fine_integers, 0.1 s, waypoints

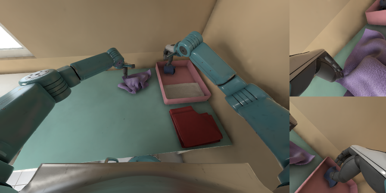R 666 -135 973, 21 4 -98, 96 17 21, 33, tips 15 23 124, 21 72 125, 4 71 125. L 670 133 855, -5 0 -100, -100 -4 5, 0, tips 13 -34 125, 17 -50 125, 5 -49 127. Base. Head 0 55. Camera 148 0 1333, 57 0 -82, 0 -100 0
66572,-13523,97270,19217,22994,2426,3348,1476,2272,12396,2092,7155,12524,448,7086,12501,66972,13338,85470,22337,-21525,-558,0,1292,-3447,12462,1696,-4989,12505,451,-4886,12662,0,0,0,-3,9589

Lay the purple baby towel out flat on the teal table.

66614,-13607,97236,19052,23109,2468,3376,1491,2243,12399,2088,7162,12521,450,7094,12497,66971,9338,85470,22320,-21551,-428,0,1732,-5706,11618,1913,-3688,11950,501,-3922,12167,-8,1120,357,-76,9509
